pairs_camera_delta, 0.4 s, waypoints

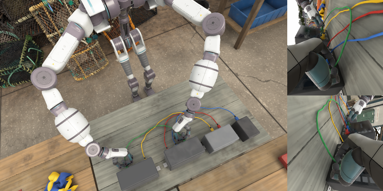R -101 433 1047, 37 87 32, 91 -41 6, 0, tips 24 44 134, 27 67 136, 9 55 93. L 253 282 1082, 31 90 32, 92 -36 12, 0, tips 24 -45 134, 27 -67 136, 9 -54 93. Base. Camera 1149, -12 -48 -87

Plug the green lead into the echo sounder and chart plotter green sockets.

R: position x=+5 y=+15 z=-6 thumb thumb_x=+3 thumb_y=+27 thumb_z=-15 index index_x=+5 index_y=-23 index_z=-17 middle middle_x=+0 middle_y=+0 middle_z=-3 | L: position x=+9 y=+14 z=-7 grip=+1 thumb thumb_x=+4 thumb_y=-25 thumb_z=-16 index index_x=+5 index_y=+23 index_z=-17 middle middle_x=+0 middle_y=+1 middle_z=-3 | base forward=+0 left=+0 turn_left=+0.0
